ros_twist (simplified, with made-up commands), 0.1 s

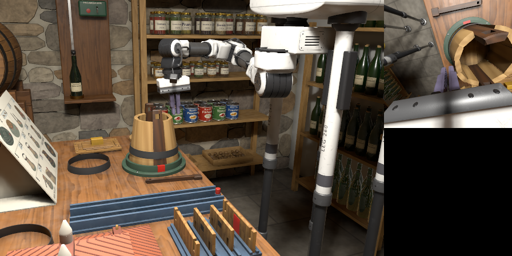R 514 -197 199, -9 1 -100, 100 -3 -9, 6. Base. Camera 893 978 502, -34 -90 -29, -94 35 2

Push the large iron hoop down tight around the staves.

twist: {linear: {x: 0.158, y: -0.050, z: 0.063}, angular: {x: 0.03, y: 0.17, z: -1.36}}
gripper: {position: 0.000}
cmd_vel: {linear: {x: 0.000, y: 0.000}, angular: {z: 0.00}}
